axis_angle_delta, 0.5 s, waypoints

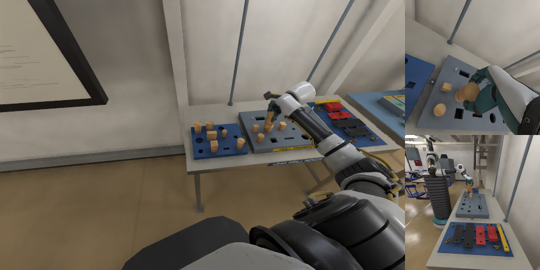R 458 -575 160, 0 0 -100, 87 -50 0, 41, tips 15 18 124, 24 74 125, 6 74 126, -10 42 56, -22 42 51. Base. Head -23 49. Camera 63 -37 672, 61 -25 -75, -39 -92 0

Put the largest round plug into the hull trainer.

position: -9.8 -17.8 -1.1; rotation: -0.01 0.01 -1.00 30.9; gripper: 2.6; thumb: 0.1 1.8 -0.3; index: -0.1 -0.9 -0.2; middle: 0.0 -0.9 -0.2; ring: 0.0 0.0 0.0; little: 0.0 0.0 0.0
base: 0.0 0.0 0.0
head: 0.2 0.0
